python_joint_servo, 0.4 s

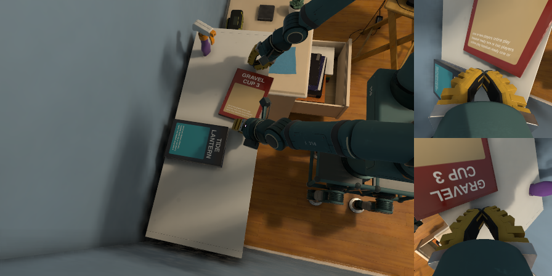R joints -34 35 -33 114 4 4 106, 608 -117 26, 56 9 -83, 81 -28 52, 0. L joints -5 30 -6 114 -51 -5 -50, 622 134 28, 62 -29 -73, -76 0 -65, 0. Torso joints 182. Camera 561 445 848, 18 -29 -94, -97 -19 -13
right.servo_j([-0.601, 0.612, -0.576, 1.988, 0.071, 0.063, 1.856])
right.gripper.move(0.000)
left.servo_j([-0.090, 0.527, -0.101, 1.997, -0.885, -0.083, -0.874])
left.gripper.move(0.000)
torso.move(0.182)

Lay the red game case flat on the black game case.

right.servo_j([-0.597, 0.615, -0.572, 1.992, 0.072, 0.056, 1.854])
left.servo_j([-0.096, 0.532, -0.110, 1.997, -0.882, -0.090, -0.876])
left.gripper.move(0.001)
